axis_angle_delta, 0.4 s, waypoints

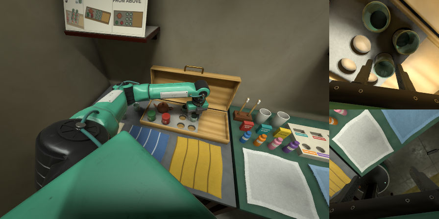R 512 -301 305, 0 0 -100, 0 -100 0, 110. L 593 263 49, -1 0 -100, 81 -59 -1, 51. Base. Head 43 46. Camera 112 55 628, 51 47 -72, 68 -73 0

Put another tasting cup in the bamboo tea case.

right position: 0.0 0.0 0.0
left position: -0.5 0.3 3.4; rotation: -0.99 -0.12 -0.03 0.1
base: 0.0 0.0 0.0
